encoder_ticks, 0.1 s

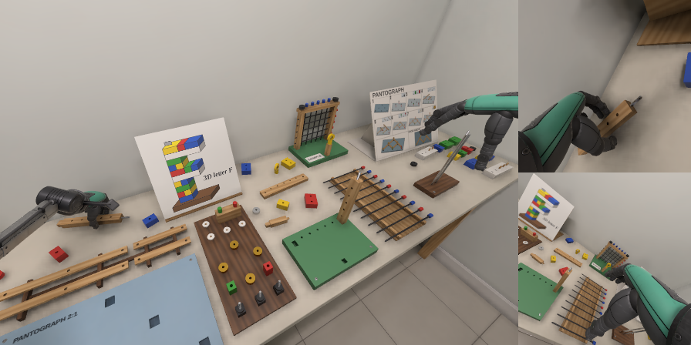R joints 31 59 8 101 77 -85 -15, 502 -398 1108, 13 7 -99, 89 44 14, 96, tips 15 -12 123, 21 106 124, 4 106 125, -13 107 122, -28 104 102. L joints 37 50 -34 61 36 -44 10, 576 523 780, -4 27 -96, -99 -12 1, 43, tips 15 -18 125, 24 -76 126, 6 -75 125, -10 -40 66, -21 -39 60. Torso joints 290. Base. Head 0 35. Camera 123 0 1355, 77 0 -64, 0 -100 0
2403,2717,2138,3193,2925,1076,1875,96,15,-12,123,21,106,124,4,106,125,-13,107,122,-28,104,102,2464,2612,1659,2746,2454,1547,2167,43,15,-18,125,24,-76,126,6,-75,125,-10,-40,66,-21,-39,60,290,0,0,2048,2048,2451

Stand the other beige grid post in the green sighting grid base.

2403,2717,2138,3193,2925,1076,1875,96,15,-12,123,21,106,124,4,106,125,-13,107,122,-28,104,102,2462,2612,1659,2748,2453,1548,2169,41,15,-21,124,24,-72,125,6,-73,125,-10,-40,66,-22,-40,59,290,0,0,2048,2047,2451
